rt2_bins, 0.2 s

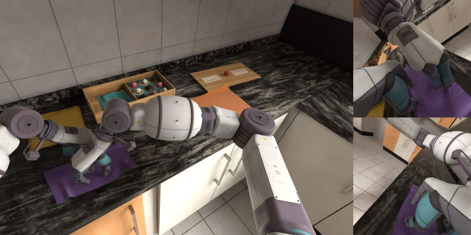R 646 35 21, -1 1 -100, -7 100 1, 22, tips 21 28 153, 22 87 154, 9 54 93. L 740 45 21, 1 0 -100, -7 100 0, 22, tips 21 -29 153, 23 -87 155, 9 -55 92. Base. Camera 226 -8 662, 61 -38 -70, -47 -88 7

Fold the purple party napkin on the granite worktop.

0 128 128 128 128 128 128 221 128 133 128 129 123 128 128 128 127 128 128 128 128 128 128 208 128 128 128 128 128 128 128 128 128 128 128 128
